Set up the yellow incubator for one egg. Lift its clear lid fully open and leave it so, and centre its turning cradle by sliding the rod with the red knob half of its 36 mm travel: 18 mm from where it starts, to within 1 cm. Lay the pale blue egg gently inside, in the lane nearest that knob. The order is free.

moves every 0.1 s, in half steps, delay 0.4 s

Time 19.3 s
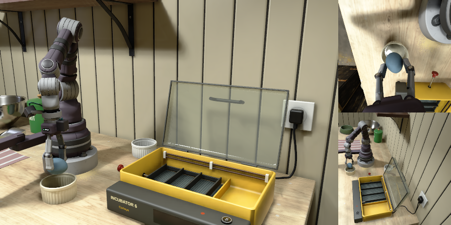C515 R430577425500600500523500597042e434496458

R605462461441446484500
R611464472447442487500
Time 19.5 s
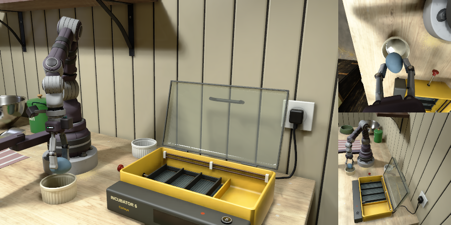C515 R434575423503599490516509598042e433494461

R617466486460438495500
R618476510477434507500
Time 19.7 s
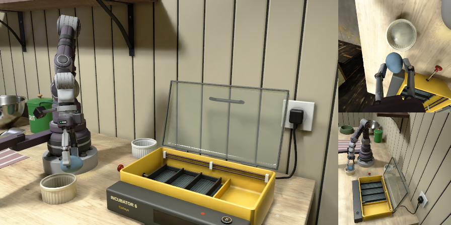C515 R443572419510596474502526597042e431493465

R617484531495434518500
R607492553514438529500
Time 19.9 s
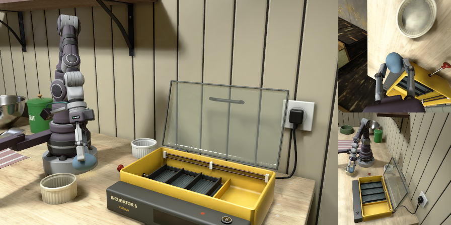C515 R452569415520589460488543589042e431493466

R600498565524444537500
R590508572532448544500
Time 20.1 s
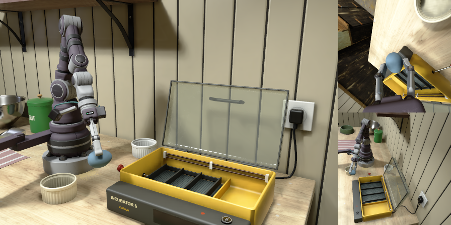C515 R462566414530583452474555579042e432493466

R580518570535452545500
R562538557534462544500
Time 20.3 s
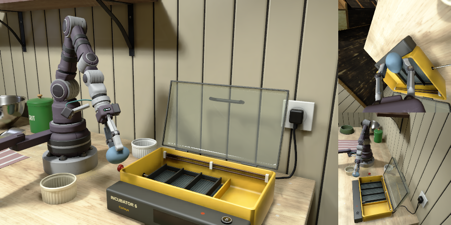C515 R472564416535582456457556570042e435494467

R542558542529472542500
R522572523523484535500
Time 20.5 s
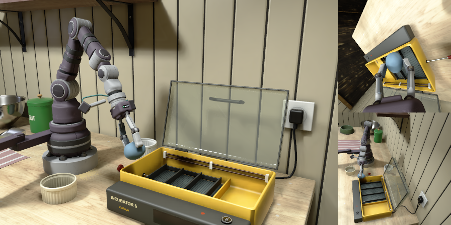C515 R481564421533589467439546565042e439495466

R508574512517494527500
R501568502510500517500
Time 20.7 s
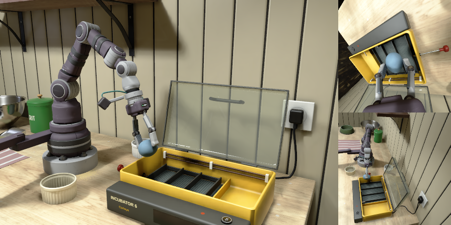C515 R489565427524595481425531558042e446499465

R500558500
R499548498
